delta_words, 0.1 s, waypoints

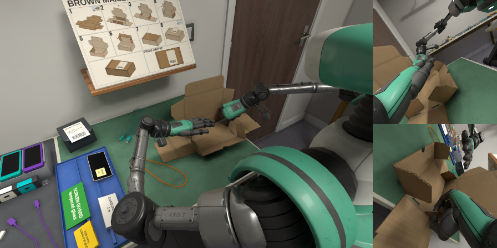R 178 628 765, -17 90 40, -92 0 -40, 0, tips 16 36 106, 20 49 108, 6 46 60, -10 43 56, -22 41 51. L 29 588 591, 49 87 5, -78 46 -43, 29, tips 55 -104 75, 26 -143 97, 5 -154 102, -17 -144 97, -40 -123 85. Base. Camera 1502, -1 64 77, 100 2 0

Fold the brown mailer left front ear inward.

R right 2 down 11 away 1 tipnear 2 tipright 1t503521486i504482484m500499503r500500500l501499501 L right 5 down 15 tipaway 0 open 1t500499500i500500500m500500500r500500500l500500500 B500500500
